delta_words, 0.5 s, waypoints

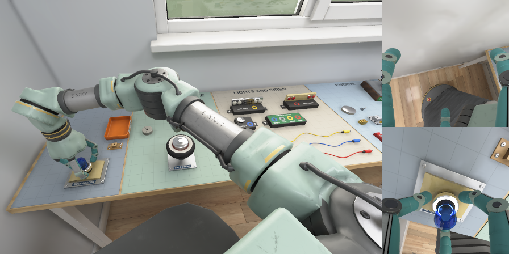R -343 485 324, 0 100 0, 100 0 -3, 49, tips 0 -33 146, 28 16 146, -28 16 146. L -333 115 -274, -57 78 25, -32 -49 81, 142, tips 0 82 147, 71 -41 147, -71 -41 147. Base. Head -33 44. Camera 525, 0 69 72, 100 0 0

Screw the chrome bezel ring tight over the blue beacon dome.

R left 1 ccw 58 close 12t500506500i494497500m506497500 L right 0 tipaway 0 B500500500
